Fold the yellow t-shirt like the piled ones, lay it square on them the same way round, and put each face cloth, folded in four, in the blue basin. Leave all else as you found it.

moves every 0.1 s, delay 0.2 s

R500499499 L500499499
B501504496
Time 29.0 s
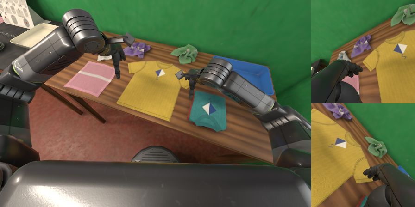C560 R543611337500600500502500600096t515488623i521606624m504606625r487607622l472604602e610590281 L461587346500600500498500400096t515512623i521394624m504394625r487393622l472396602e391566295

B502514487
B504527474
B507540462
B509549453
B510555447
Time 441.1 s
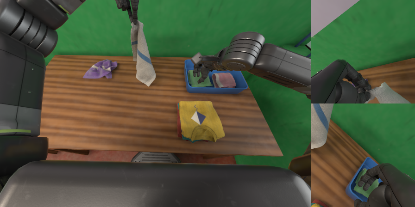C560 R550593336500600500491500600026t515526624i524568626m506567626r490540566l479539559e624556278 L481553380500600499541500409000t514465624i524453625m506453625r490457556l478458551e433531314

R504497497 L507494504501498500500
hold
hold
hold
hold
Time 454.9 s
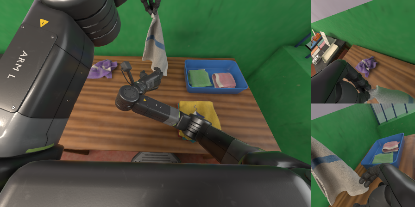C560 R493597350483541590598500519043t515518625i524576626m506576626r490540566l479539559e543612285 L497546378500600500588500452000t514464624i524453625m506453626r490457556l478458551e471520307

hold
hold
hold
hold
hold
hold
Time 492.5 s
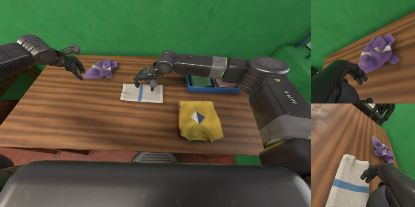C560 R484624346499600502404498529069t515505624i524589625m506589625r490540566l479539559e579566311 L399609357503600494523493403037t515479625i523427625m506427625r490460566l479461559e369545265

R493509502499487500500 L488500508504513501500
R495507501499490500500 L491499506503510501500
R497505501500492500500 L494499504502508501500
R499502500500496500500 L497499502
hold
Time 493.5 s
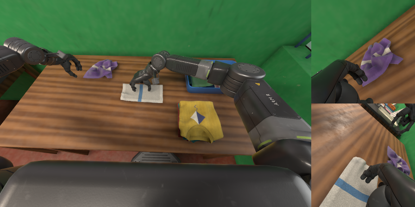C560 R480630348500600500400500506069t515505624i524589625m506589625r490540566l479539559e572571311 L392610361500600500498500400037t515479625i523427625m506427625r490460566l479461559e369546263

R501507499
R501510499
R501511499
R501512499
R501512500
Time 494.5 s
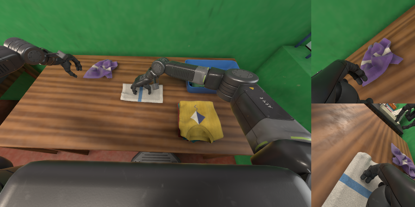C560 R480639348500600500400500506069t515504624i524589625m506588625r490540566l479539559e570576310 L392610361500600500498500400037t515479625i523427625m506427625r490460566l479461559e369546263

Rm500501501
Ri500501500
Rt499501500
Rt499506500i500495500m500495500
hold
Rt500506500i500494500
Rt500506500i500494500m500495500
Ri500494500m500495500
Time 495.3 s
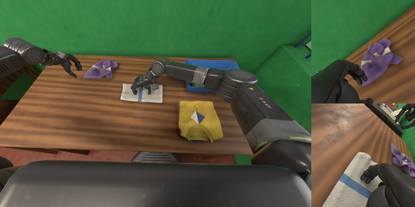C560 R480639348499600500400499506064t515507624i524585625m506585625r490540566l479539559e570576310 L392610361500600500498500400037t515479625i523427625m506427625r490460566l479461559e369546263

Rt500506500m500495500
Ri500495500m500495500
Rt500505500i500495500m500495500
Rt500505500i500495500
Rt500505500i500495500m500496500
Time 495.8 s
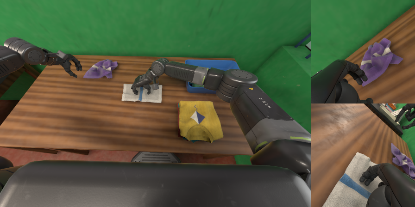C560 R480639348499600500400499506055t515511624i524580625m506581625r490540566l479539559e570576310 L392610361500600500498500400037t515479625i523427625m506427625r490460566l479461559e369546263

Rt500505500i500495500m500496500
Rt500505500i500495500m500496500
Ri500495500m500496500
Rt501505500i500495500m500496500
Rt501505500i500495500m500496500
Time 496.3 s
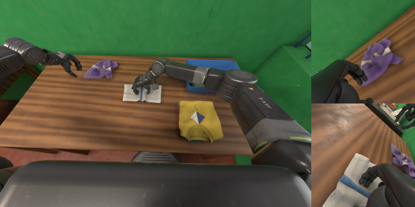C560 R480639348499600500400499506045t514515624i524574625m506575625r490540566l479539559e570576310 L392610362500600500498500400037t515479625i523427625m506427625r490460566l479461559e369546263

Ri500495500m500496501
Rt500505500i500495500m500496501
Rt500505500i500495500m500496500
Rt500505500i500494500m500495500
Rt500505500i500494500m500495500
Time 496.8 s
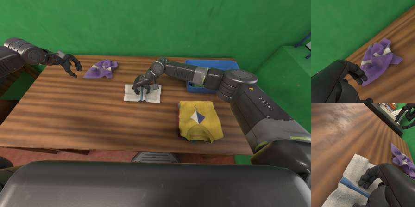C560 R480638348499600500400499506036t515518624i524568626m506569625r490540566l479539559e570576310 L392610361500600500498500400037t515479625i523427625m506427625r490460566l479461559e369546263

Rt500506500i500494500m500495500
Ri500494500m500495500
Rt500506500i500493500m500495500
Rt500506499i499493499m500495500
Rt500507500i499492499m500495500
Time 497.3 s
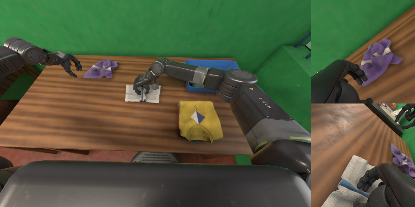C560 R480638348499600500400499506025t515522625i524562626m507563625r490540566l479539559e570576310 L392610361500600500498500400037t515479625i523427625m506427625r490460566l479461559e369546263

Rt500508500i499492499m500495500
Rt501503500i500497500m500495500
Ri500499499m500494500
Rm500493500
Rm499493499
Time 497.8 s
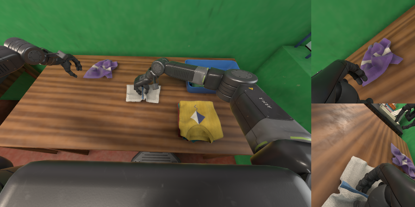C560 R480638348499600500400499506018t515524626i524556627m507558626r490540566l479539559e570576310 L392610362500600500498500400037t515479625i523427625m506427625r490460566l479461559e369546263

Rt501519496i498491497m499493496r500500499l500500499
Rt503532490i496485495m498489493r500500497l500500497
Rt505542483i495480492m498485490l501500497
Rm499485491r500500497
Rr500500497l501501498
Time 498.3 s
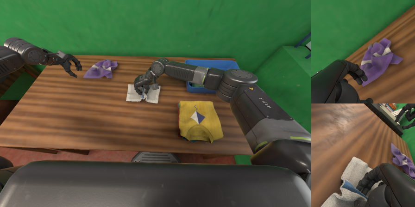C560 R480638348500600500400500506011t514528625i523553625m506553625r490540565l479539558e570576310 L392610362500600500498500400037t515479625i523427625m506427625r490460566l479461559e369546263

Rt504538484i494484493m496484492l501501498
Rt505539483i493484493m499484491r500500497l500500498
Ri494483492m499483491r500500497l500500498
Rt506540483i497481491l500500498
Rm499483491r500501497l500501498
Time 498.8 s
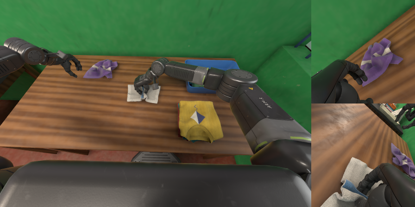C560 R480638348500600500400500506009t513528625i522551625m506552625r490540561l479540554e570576310 L392610362500600500498500400037t515479625i523427625m506427625r490460566l479461559e369546263

Ri495482492l500501498
Ri495481492r500501498
R502502499t505541482m498483490r500501499l500501499
R502498498t505542482m498482490e500495502
R502493498i494482491r500501499
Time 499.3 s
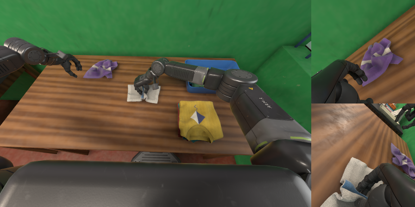C560 R480638348499600500400499506008t514527625i524549625m507551625r490541557l478541551e570576310 L392610361500600500498500400037t515479625i523427625m506427625r490460566l479461559e369546263

R502486498r499501499
R502478499t506543481
R501473499r500501499
R501472499m498482489
R500472499 L501499499
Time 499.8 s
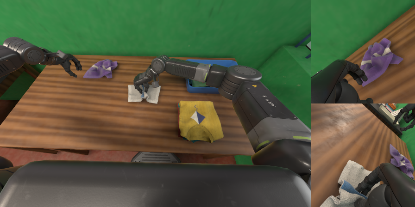C560 R480632348500600500400500506008t514527625i524549625m506551625r490542556l478542551e572571311 L392610361500600500498500400037t515479625i523427625m506427625r490460566l479461559e369546263

R501473499
R501472499
R502472499500501500500e502482503
R502473500500504500500
R504473501500506500500
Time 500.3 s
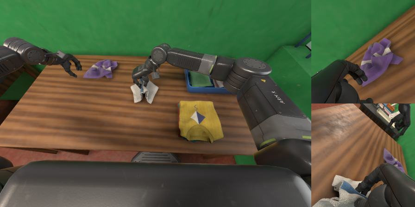C560 R480619347500600500400500506008t514527625i524549625m507551625r490543556l478542551e573564312 L392610361500600500498500400037t515479625i523427625m506427625r490460566l479461559e369546263

R506474501500507500500
R508474501500508500500
R509476501500507500500
R508479502500506500500
R507483502500505500500
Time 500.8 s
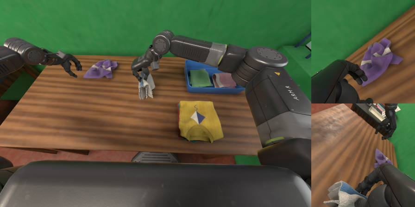C560 R482607349500600500401500517008t513527625i524549625m507551625r490543556l478542551e577557313 L392610361500600500498500400037t515479625i523427625m506427625r490460566l479461559e369546263

R505489501
R503494499
hold
hold
hold
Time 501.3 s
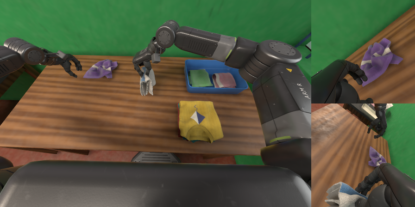C560 R484601349500600500403500523008t513527625i524549625m507551625r490543556l478542551e579554312 L392610361500600500498500400037t515479625i523427625m506427625r490460566l479461559e369546263

hold
hold
R501499499500501500500
hold
hold
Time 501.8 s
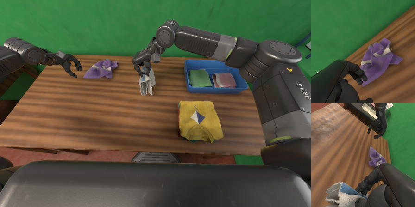C560 R484601349500600500403500523008t513527625i524549625m507551625r490543556l478542551e579554312 L392610361500600500498500400037t515479625i523427625m506427625r490460566l479461559e369546263

hold
hold
hold
hold
hold
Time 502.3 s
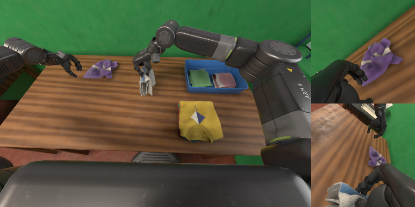C560 R484601349500600500403500523008t513527625i524549625m507551625r490543556l478542551e579554312 L392610361500600500498500400037t515479625i523427625m506427625r490460566l479461559e369546263

R506496501500502500500
R512492503500505500500
R520488506500510500500e514488496
R526486507500513500500e519485494
R530484508500515500500
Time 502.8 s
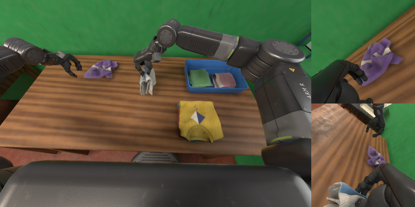C560 R487599350500600500404500528008t512527625i524549625m507551625r490543556l478542551e582552311 L392610361500600500498500400037t515479625i523427625m506427625r490460566l479461559e369546263

R534483510500516500500
R535484511500517500500t508543482
R536487511500518500500
R536490510500518499500
R537493510500517499500m497481489
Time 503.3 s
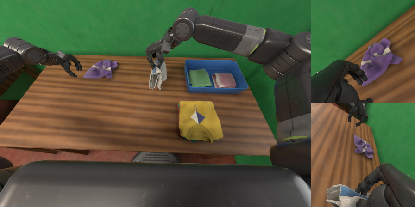C560 R502592356499600500415500552007t510528625i524548625m507551626r490543556l478542551e594546306 L392610361500600500498500400037t515479625i523427625m506427625r490460566l479461559e369546263

R536495510500517500500e519492488
R537496511500517500500
R538497512500517500500
R539498512500518499500
R539498512500518499500t512542482
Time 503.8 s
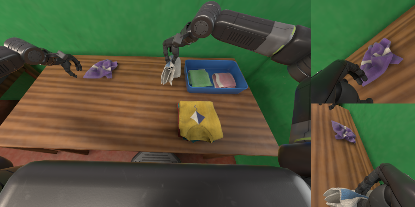C560 R520590362500600500434500575006t507529625i524548625m507552626r490543556l478542551e604544300 L392610361500600500498500400037t515479625i523427625m506427625r490460566l479461559e368546263

R539498511501518500500
R539498511500517500500
R539498509500517500500e512495489
R538498509500517499500
R538499508500518499500
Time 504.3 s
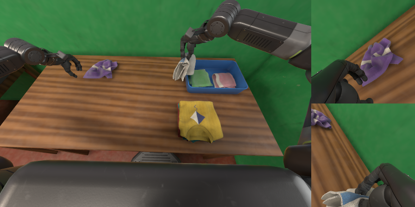C560 R539590368500600500460500591005t505530624i523546624m507552626r490543556l478542551e611543295 L392610361500600500498500400037t515479625i523427625m506427625r490460566l479461559e368546263

R538502507498518499500
R537503506497517499500
R537507505495517499500t516541483
R537509505495517499500
R534510504496515499500m497480489
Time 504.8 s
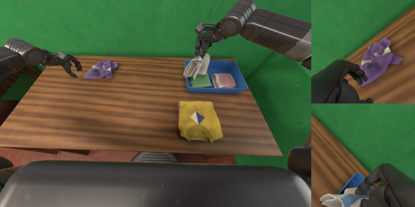C560 R557591372500600497488503599003t502531624i523545624m507552626r490543556l478542551e615543291 L392611362500600500498500400037t515479625i523427625m506427625r490460566l479461559e368546263

R531510503497514499500
R524508502497511499500m497479488e501499499
R517506501498508499500
R509502500499504500500
hold
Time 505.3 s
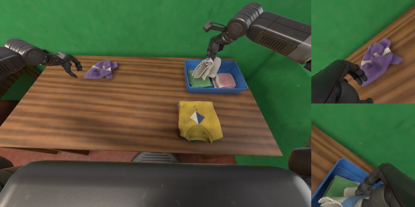C560 R572596374500600490512510599002t500532623i523544623m507552627r490543556l478542551e616544290 L392610361500600500498500400037t515479625i523427625m506427625r490460566l479461559e368546263

hold
hold
hold
hold
hold
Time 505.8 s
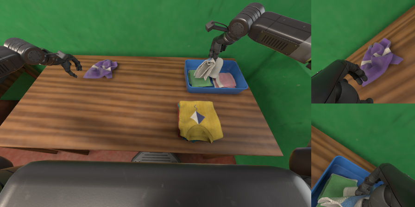C560 R573596374500599490514510598002t500532623i522544623m507552627r490543556l478542551e616544290 L392610361500600500498500400037t515479625i523427625m506427625r490460566l479461559e368546263

hold
hold
hold
hold
R501499499500503500500
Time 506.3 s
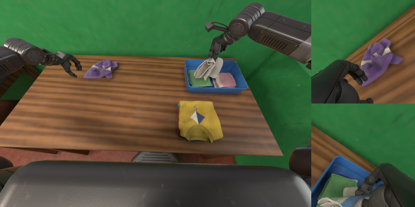C560 R573596374500599490514510598002t500532623i522544623m507552627r490543556l478542551e616544290 L392610361500600500498500400037t515479625i523427625m506427625r490460566l479461559e368546263

R501500500500506499500
R500501500500509499500
R500501499499511499500
R501501499499513499500
R502502499500514498500
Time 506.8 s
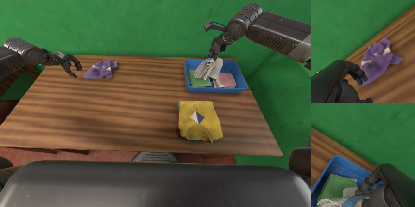C560 R573597374500599490523510597001t499532623i522543623m507552627r490543556l478542551e615544291 L392610361500600500498500400037t515479625i523427625m506427625r490460566l479461559e368546263

R502502499500515498500
R501502498500515498500t520539484
R501502499500516498500
R501502499500515498500e490495508
R501502499500514498500
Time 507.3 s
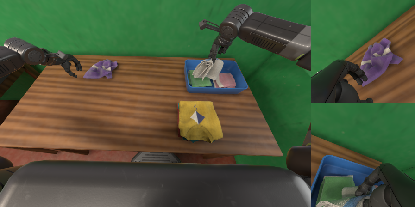C560 R574598374500599490546509588000t498533622i522542623m507552627r490543556l478542551e611543294 L392610361500600500498500400037t515479625i523427625m506427625r490460566l479461559e368546263

R501501499500513499500
R501502499499510499500
R501500499499507499500t521537485
R501499499500504499500
R501499499500502500500
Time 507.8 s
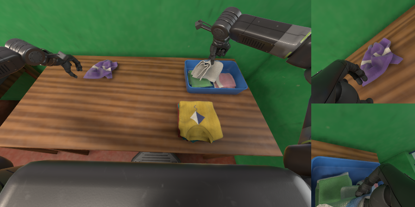C560 R574600374500599490563508577000t497535622i522542622m507553627r490543556l478542551e608543297 L392611362500600500498500400037t515479625i523427625m506427625r490460566l479461559e368546263

hold
hold
hold
hold
hold
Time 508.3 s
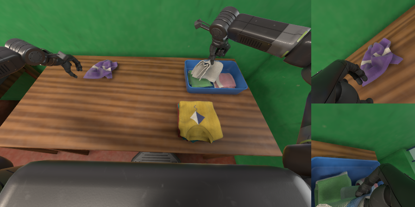C560 R574600374500599489566508575000t496535622i522541622m507553627r490543556l478542551e607543298 L392610362500600500498500400037t515479625i523427625m506427625r490460566l479461559e368546263

hold
hold
hold
hold
hold
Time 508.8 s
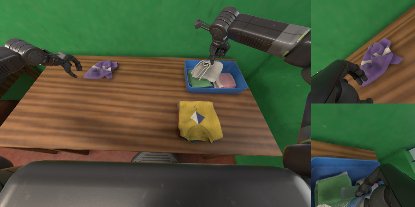C560 R574600374500599489566508575000t496535622i522541622m507553627r490543556l478542551e607543298 L392610362500600500498500400037t515479625i523427625m506427625r490460566l479461559e368546263

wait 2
R501502498498501500500
R501506497495502500500
R501510495492502500500
R500512494490502500500
R500514491488502500500
R500516488488501500500
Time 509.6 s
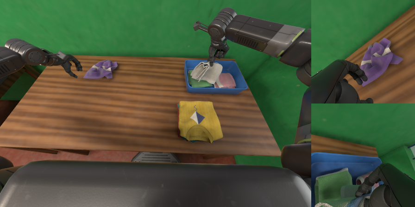C560 R574603373500598480568515572000t496535622i522541622m507552627r490543556l478542551e604544300 L392610362500600500498500400037t515479625i523427625m506427625r490460566l479461559e368546263

R501516486489500500500
R501516488491500500500
R501516496494500500500
R501516505496500501500
R501515512
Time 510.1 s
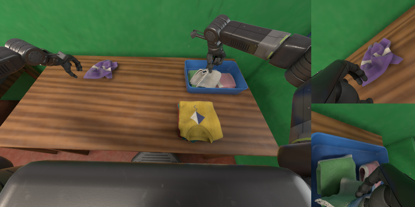C560 R574612367500593464569526568000t496536622i521541622m507552627r490543556l478542551e601548302 L392610362500600500498500400037t515479625i523427625m506427625r490460566l479461559e368546263

R501515514498500500500t522536485m497478488
R501513515498500500500
R501510513498500500500
R501507511t521536485m496478487
R501505507499500500500
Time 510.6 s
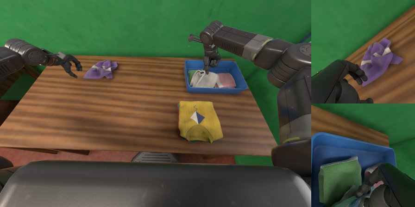C560 R574619374499592460568530566000t497537621i521541622m508552628r490543556l478542551e594553307 L392610361500600500498500400037t515479625i523427625m506427625r490460566l479461559e368546263

R501502503
hold
R501499500
hold
hold
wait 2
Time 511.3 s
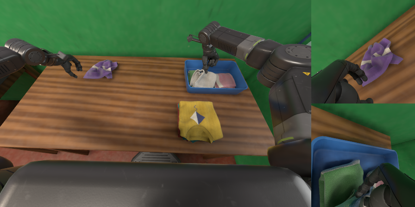C560 R574620376499591459569530566000t497539621i521541622m508553628r490543556l478542551e590554308 L392610361500600500498500400037t515479625i523427625m506427625r490460566l479461559e368546263

R501498498
R502493498502498501500
R502487497504496501500e513490495
R502479496507494502500e520485491
R502474495508492503500
R503470495510490503500
R503472494511489503500
